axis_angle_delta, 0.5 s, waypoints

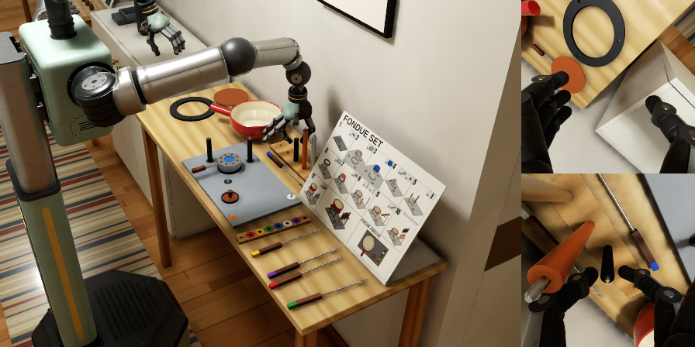R 669 -201 96, 0 0 -100, -86 51 0, 23, tips 0 -21 145, 23 102 129, 0 20 146, -23 102 129. L 492 422 203, 24 -24 -94, -53 78 -33, 88, tips 0 54 145, 23 -52 147, 0 -52 147, -23 -52 147. Base. Camera -223 -1559 1135, 39 71 -59, 87 -49 -1

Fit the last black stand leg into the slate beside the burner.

right position: 0.0 0.0 0.0; rotation: 0.05 -0.62 -0.78 0.7; gripper: 0.0; thumb: 0.0 0.9 -0.2; index: 0.0 0.0 0.1; middle: 0.0 -1.2 -0.3; ring: 0.0 -0.1 0.1
left position: 0.0 0.0 0.0; rotation: 0.59 0.00 -0.81 0.5; gripper: 8.9; thumb: 0.0 0.0 0.0; index: 0.0 0.0 0.0; middle: 0.0 0.0 0.0; ring: 0.0 0.0 0.0
base: -0.1 0.0 0.0
